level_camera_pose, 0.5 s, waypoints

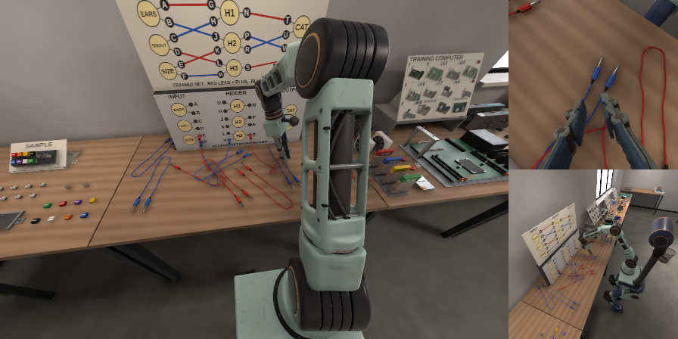R 133 489 525, 32 93 -18, -47 -1 -88, 26. Base. Head -7 47. Camera 592, 0 74 68, 100 0 0
R533622381532593482453499412026 B500500500 E500500

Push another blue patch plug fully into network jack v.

R545631375516593466410500456026
